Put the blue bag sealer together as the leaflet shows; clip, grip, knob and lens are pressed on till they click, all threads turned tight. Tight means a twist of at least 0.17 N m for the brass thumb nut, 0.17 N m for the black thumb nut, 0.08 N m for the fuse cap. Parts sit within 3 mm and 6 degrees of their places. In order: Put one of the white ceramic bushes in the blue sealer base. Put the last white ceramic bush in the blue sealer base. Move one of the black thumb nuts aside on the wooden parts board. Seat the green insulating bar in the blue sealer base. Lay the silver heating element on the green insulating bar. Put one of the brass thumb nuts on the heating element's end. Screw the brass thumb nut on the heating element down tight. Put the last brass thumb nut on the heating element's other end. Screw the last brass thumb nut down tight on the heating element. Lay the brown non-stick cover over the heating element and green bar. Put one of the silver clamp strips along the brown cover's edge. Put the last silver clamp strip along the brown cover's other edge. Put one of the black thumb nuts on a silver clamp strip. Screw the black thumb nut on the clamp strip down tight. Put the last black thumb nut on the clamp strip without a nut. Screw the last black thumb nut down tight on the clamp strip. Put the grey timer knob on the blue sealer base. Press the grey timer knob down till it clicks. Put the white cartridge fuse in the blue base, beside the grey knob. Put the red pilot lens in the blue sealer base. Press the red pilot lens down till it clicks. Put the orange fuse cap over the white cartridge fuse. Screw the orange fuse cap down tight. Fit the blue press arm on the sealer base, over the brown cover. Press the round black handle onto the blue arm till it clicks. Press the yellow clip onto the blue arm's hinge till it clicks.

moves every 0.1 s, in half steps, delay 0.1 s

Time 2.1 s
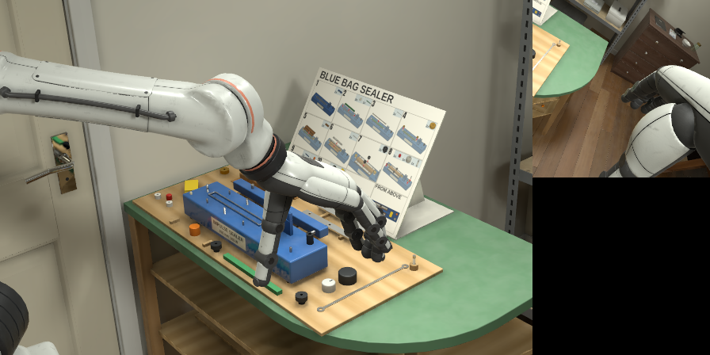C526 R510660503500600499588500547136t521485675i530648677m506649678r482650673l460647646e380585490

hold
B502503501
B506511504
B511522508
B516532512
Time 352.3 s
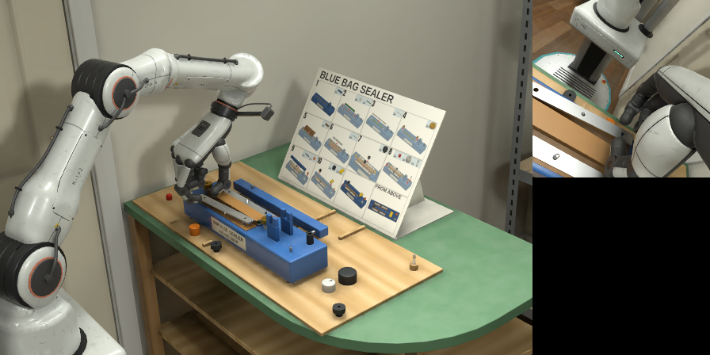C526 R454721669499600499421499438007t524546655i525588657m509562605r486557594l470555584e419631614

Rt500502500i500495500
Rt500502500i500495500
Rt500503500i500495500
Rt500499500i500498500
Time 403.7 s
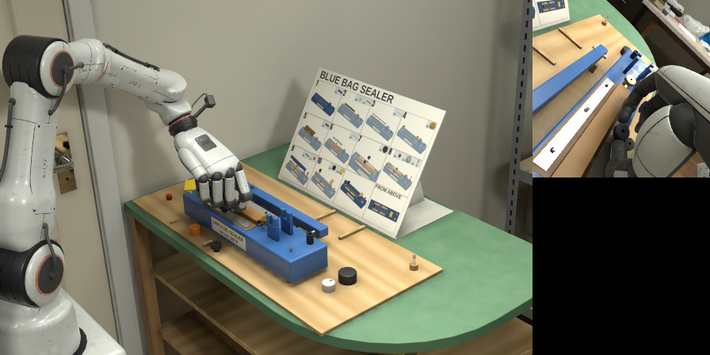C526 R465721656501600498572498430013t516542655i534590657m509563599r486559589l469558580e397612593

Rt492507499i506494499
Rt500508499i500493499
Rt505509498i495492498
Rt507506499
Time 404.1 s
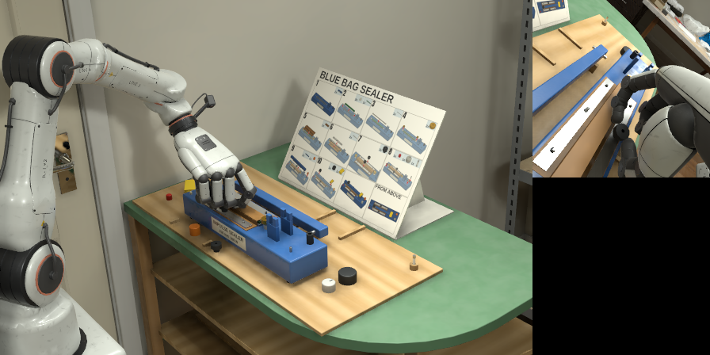C526 R465721656501600498572498430000t510551654i539581656m509563599r486559589l469558580e397612593

hold
Rt506503499i497497498
Rt507502499i495497498
Rt508502498i494498498
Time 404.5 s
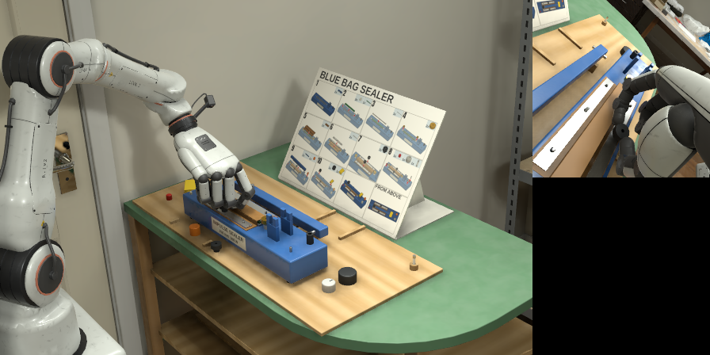C526 R465721656501600498572498430001t513550654i536582656m509563599r486559589l469558580e397612593

Rt510502498i494498498
Rt510503498i494497498
Rt510504498i494496498
Rt508506498
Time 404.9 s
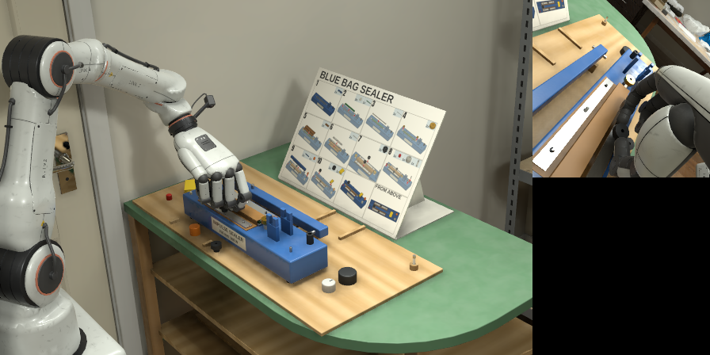C526 R465721656501600498572498430007t520546655i529585657m509563599r486559589l469558580e397612593

Rt505499500i498501500
Rt503497500i499503500
Rt502495500i499505500
Rt499496499i501504499
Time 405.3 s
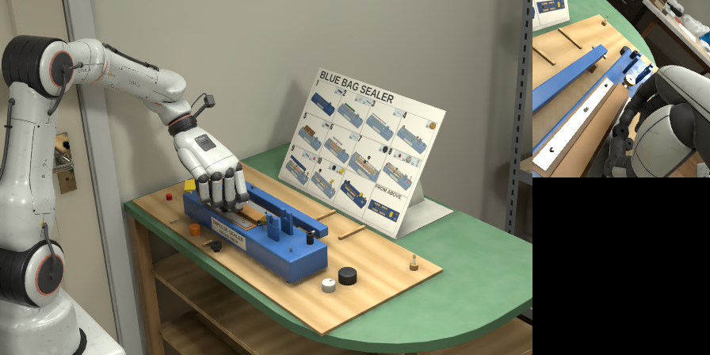C526 R465721656501600498572498430011t526543655i525588657m509563599r486559589l469558580e397612593

Rt493499500i507502500
Rt486503500i512498500
Rt485506500i514494500
Rt490507500i509493500
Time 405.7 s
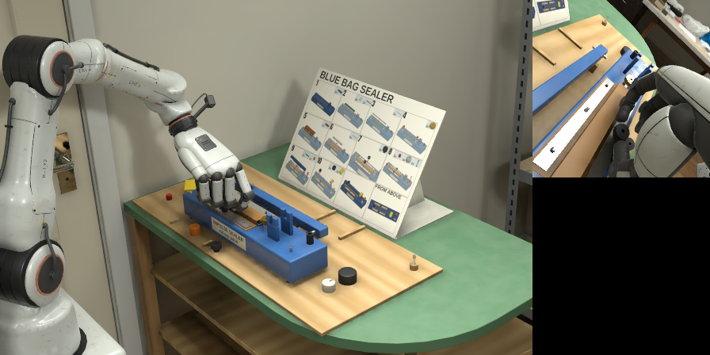C526 R465721656501600498572498430011t512544655i537588657m509563599r486559589l469558580e397612593

Rt497507499i502493499
Rt503508499i497493498
Rt505508499i495492498
Rt506505499i496495498
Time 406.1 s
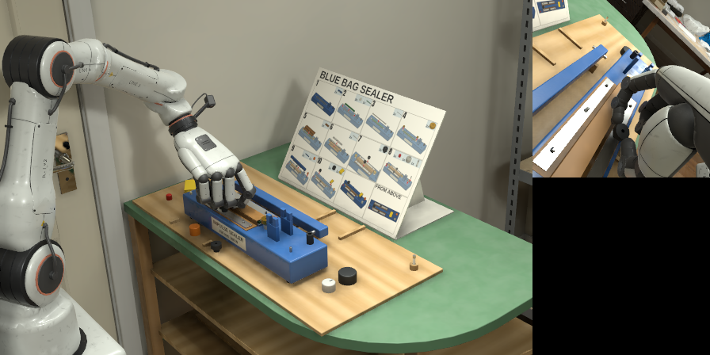C526 R465721656501600498572498430000t510551654i539581656m509563599r486559589l469558580e397612593

Rt506503499
Rt507503498i496497498
Rt508502498i494498498
Rt510502498i494498498
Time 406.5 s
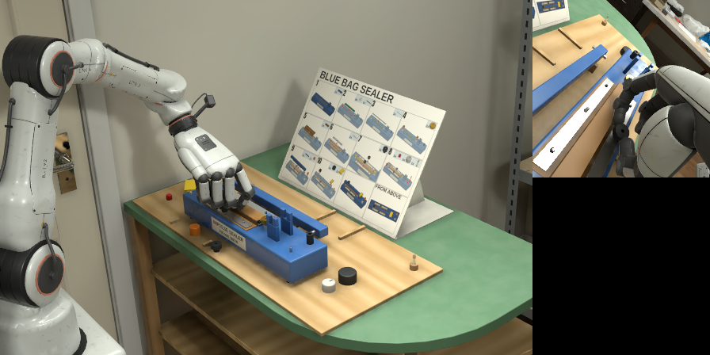C526 R465721656501600498572498430002t513549655i535583657m509563599r486559589l469558580e397612593

Rt510503498i493497498
Rt510504498i494496498
Rt509506497
Rt508506497
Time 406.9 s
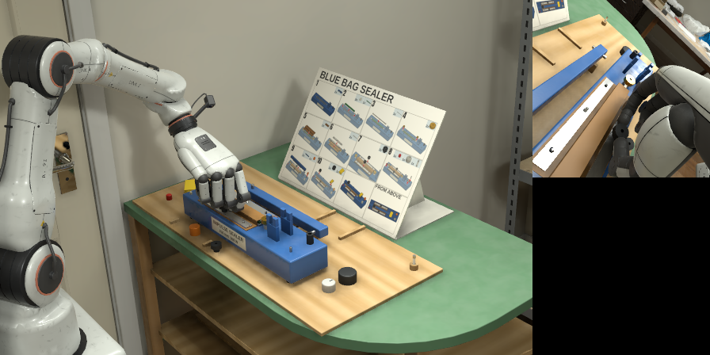C526 R465721656501600498572498430008t522545655i526586657m509563599r486559589l469558580e397612593

Rt504499500i499502500
Rt502496500i498505500
Rt501495500i499505500
Rt496497500i504503500
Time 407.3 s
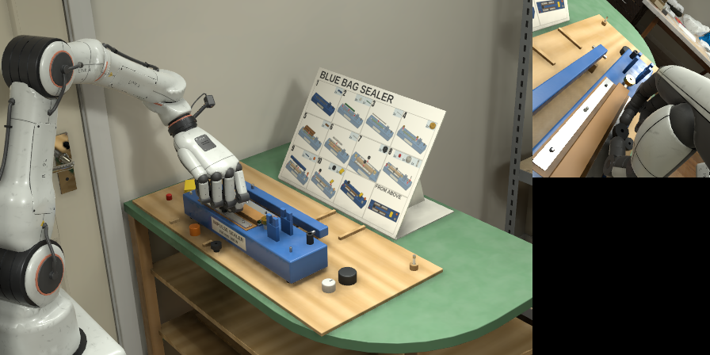C526 R465721656501600498572498431013t526542655i525590657m509563599r486559589l469558580e397612593

Rt488500500i510499500
Rt484505500i514495500
Rt486506500i512494500
Rt494507499i505494499
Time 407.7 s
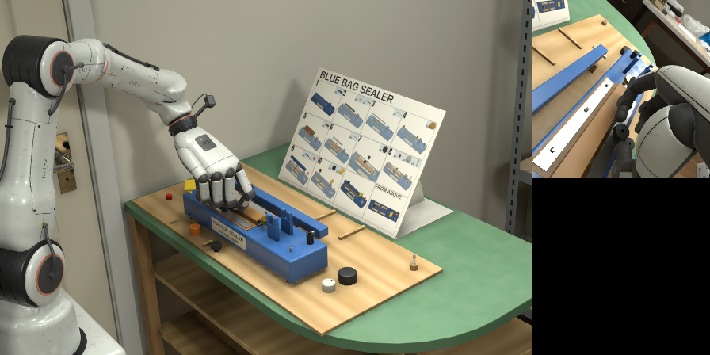C526 R465721656501600498572498430010t512544655i537588657m509563599r486559589l469558580e397612593

Rt502508499i499493498
Rt506509499i495492498
Rt507506499
Rt506504499i496496498
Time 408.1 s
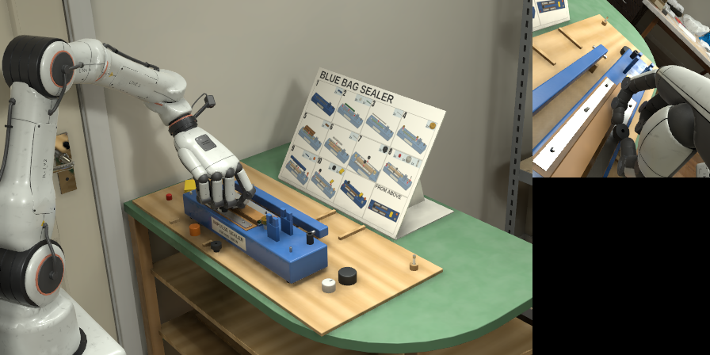C526 R465721656501600498572498430000t511551655i538581656m509563599r486559589l469558580e397612593

Rt506503499i496496498
Rt507503498i495497497
Rt508503498i494497498
Rt510503497i494497497
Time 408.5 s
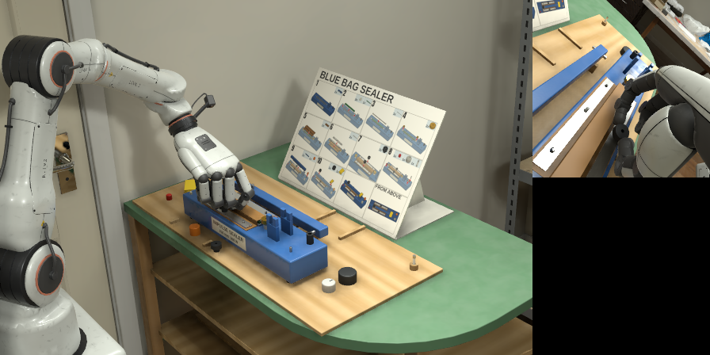C526 R465721656501600498572498430003t514549655i535583656m509563599r486559589l469558580e397612593

Rt510504497i494496497
Rt509505498i495496498
Rt507506498
Rt504499500i498502500
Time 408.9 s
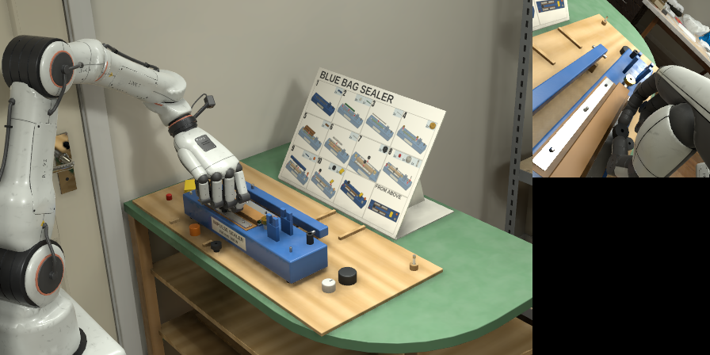C526 R465721656501600498572498430007t523546655i526585656m509563599r486559589l469558580e397612593

Rt503496500i499504500
Rt502495500i499506500
Rt497496500i501504500
Rt490499500i507501500
